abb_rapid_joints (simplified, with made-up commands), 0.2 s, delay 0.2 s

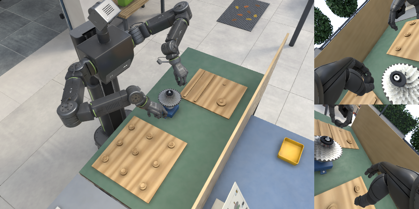R joints 101 47 -91 112 -98 60 -151, 513 -91 212, 0 0 -100, 76 65 0, 60, tips 12 3 105, 20 76 105, 5 76 105, -8 34 55, -18 33 50. L joints 126 54 -115 130 72 -65 70, 466 150 227, 3 0 -100, -98 19 -3, 17, tips 13 -24 104, 20 -54 105, 4 -53 104, -9 -36 47, -18 -35 43. Torso joints 717. Base. Camera 1067 -626 1259, -45 44 -78, 74 67 -4
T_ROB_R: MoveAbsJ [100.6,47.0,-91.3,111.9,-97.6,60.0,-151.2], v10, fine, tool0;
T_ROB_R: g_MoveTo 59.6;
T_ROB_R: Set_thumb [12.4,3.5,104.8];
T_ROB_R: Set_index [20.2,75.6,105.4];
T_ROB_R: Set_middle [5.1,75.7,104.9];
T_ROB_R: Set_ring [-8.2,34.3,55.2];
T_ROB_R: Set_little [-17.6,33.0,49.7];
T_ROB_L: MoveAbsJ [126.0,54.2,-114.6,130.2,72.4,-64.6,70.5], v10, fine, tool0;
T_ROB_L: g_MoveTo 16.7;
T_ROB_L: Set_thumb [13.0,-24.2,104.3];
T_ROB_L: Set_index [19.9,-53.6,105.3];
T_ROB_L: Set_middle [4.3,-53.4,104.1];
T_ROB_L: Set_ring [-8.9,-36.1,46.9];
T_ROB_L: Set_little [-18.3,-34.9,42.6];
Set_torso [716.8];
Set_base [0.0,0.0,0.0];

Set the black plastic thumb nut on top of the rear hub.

T_ROB_R: MoveAbsJ [100.7,46.9,-91.3,111.9,-97.5,60.1,-151.2], v10, fine, tool0;
T_ROB_R: g_MoveTo 59.3;
T_ROB_R: Set_thumb [12.8,4.0,104.8];
T_ROB_R: Set_index [20.1,75.8,105.4];
T_ROB_R: Set_middle [5.1,75.9,104.9];
T_ROB_R: Set_ring [-8.2,34.4,54.7];
T_ROB_R: Set_little [-18.2,33.4,49.3];
T_ROB_L: MoveAbsJ [125.5,44.6,-113.7,134.3,70.0,-66.3,84.3], v200, fine, tool0;
T_ROB_L: g_MoveTo 2.2;
T_ROB_L: Set_thumb [15.0,-44.9,97.2];
T_ROB_L: Set_index [18.5,-42.3,101.8];
T_ROB_L: Set_middle [5.3,-45.4,102.1];
T_ROB_L: Set_ring [-8.6,-35.9,47.0];
T_ROB_L: Set_little [-17.9,-34.9,42.6];
Set_torso [716.0];
